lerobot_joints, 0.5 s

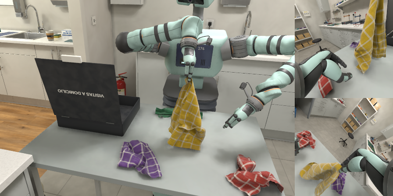R joints 99 38 -57 102 108 -126 122, 503 -12 303, 0 0 -100, 100 -1 0, 0, tips 8 36 105, 14 42 105, 5 39 53. L joints 96 75 -108 109 128 -13 18, 497 152 121, -20 -54 -82, -94 34 0, 11, tips 13 -23 104, 13 -56 105, 5 -36 62. Torso joints 252. Base. Camera 1310 -8 598, -89 -18 -43, -20 98 1
{"right_j1.pos": 99.2, "right_j2.pos": 38.2, "right_j3.pos": -56.7, "right_j4.pos": 101.5, "right_j5.pos": 108.2, "right_j6.pos": -125.7, "right_j7.pos": 122.4, "right_grip.pos": 0, "right_thumb_x.pos": 8.3, "right_thumb_y.pos": 35.6, "right_thumb_z.pos": 105.2, "right_index_x.pos": 14.5, "right_index_y.pos": 41.7, "right_index_z.pos": 105.1, "right_middle_x.pos": 5.0, "right_middle_y.pos": 38.6, "right_middle_z.pos": 53.0, "left_j1.pos": 96.4, "left_j2.pos": 74.7, "left_j3.pos": -108.5, "left_j4.pos": 109.2, "left_j5.pos": 128.2, "left_j6.pos": -13.2, "left_j7.pos": 18.4, "left_grip.pos": 13, "left_thumb_x.pos": 13.1, "left_thumb_y.pos": -22.6, "left_thumb_z.pos": 104.3, "left_index_x.pos": 12.9, "left_index_y.pos": -56.0, "left_index_z.pos": 105.2, "left_middle_x.pos": 5.3, "left_middle_y.pos": -36.1, "left_middle_z.pos": 62.2, "t1.pos": 251.7, "forward.pos": 0.0, "left.pos": 0.0, "turn_left.pos": 0.0}

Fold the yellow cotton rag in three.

{"right_j1.pos": 99.2, "right_j2.pos": 38.2, "right_j3.pos": -56.7, "right_j4.pos": 101.5, "right_j5.pos": 108.2, "right_j6.pos": -125.7, "right_j7.pos": 122.4, "right_grip.pos": 0, "right_thumb_x.pos": 14.4, "right_thumb_y.pos": 52.6, "right_thumb_z.pos": 100.0, "right_index_x.pos": 16.5, "right_index_y.pos": 28.4, "right_index_z.pos": 99.5, "right_middle_x.pos": 5.1, "right_middle_y.pos": 38.0, "right_middle_z.pos": 53.2, "left_j1.pos": 96.3, "left_j2.pos": 74.8, "left_j3.pos": -108.5, "left_j4.pos": 109.2, "left_j5.pos": 128.2, "left_j6.pos": -13.2, "left_j7.pos": 18.4, "left_grip.pos": 14, "left_thumb_x.pos": 13.2, "left_thumb_y.pos": -22.1, "left_thumb_z.pos": 104.4, "left_index_x.pos": 13.1, "left_index_y.pos": -56.3, "left_index_z.pos": 105.2, "left_middle_x.pos": 5.2, "left_middle_y.pos": -36.3, "left_middle_z.pos": 62.2, "t1.pos": 251.7, "forward.pos": 0.1, "left.pos": 0.0, "turn_left.pos": 0.0}
